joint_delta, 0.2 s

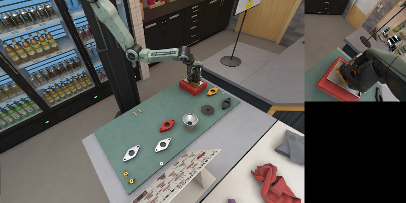R joints -55 20 80 29 -78 -60, 331 535 971, 7 2 -100, -39 92 -1, 48, tips 19 22 149, 31 89 150, 9 90 150, -13 52 67. Torso joints 829. Base. Camera 1157 55 1685, -68 12 -72, 27 96 -10

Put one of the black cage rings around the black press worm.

R500496483502522488485t503540488i498479495m499479494r500499501 B500500500
